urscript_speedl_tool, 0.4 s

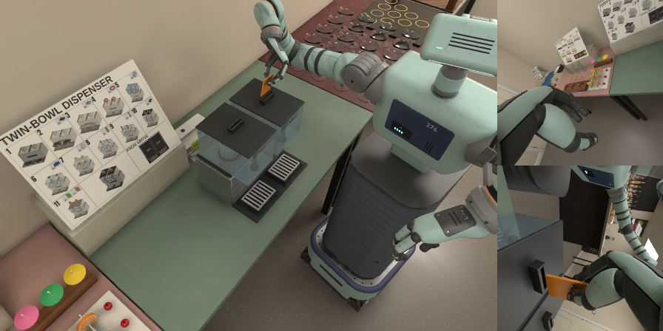R 63 649 831, -47 64 -61, 79 0 -61, 0, tips 12 32 104, 20 43 106, 5 45 105. L 258 503 236, -1 100 0, 98 1 20, 26, tips 13 -20 105, 20 -58 105, 5 -59 105. Base. Camera 1807, 1 78 62, 100 -1 0

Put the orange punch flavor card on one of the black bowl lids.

speedl(in_tool([-0.003, 0.001, -0.001, 0.00, 0.00, 0.00]), a=5) # right
rq_move(255) # right
set_thumb([0.000, 0.000, 0.000]) # right
set_index([0.000, 0.000, 0.000]) # right
set_middle([0.000, 0.000, 0.000]) # right
speedl(in_tool([-0.004, -0.005, -0.012, 0.00, 0.00, 0.00]), a=5) # left
rq_move(172) # left
set_thumb([0.000, 0.000, 0.000]) # left
set_index([0.000, 0.000, 0.000]) # left
set_middle([0.000, 0.000, 0.000]) # left
set_base([0.000, 0.000, 0.000])
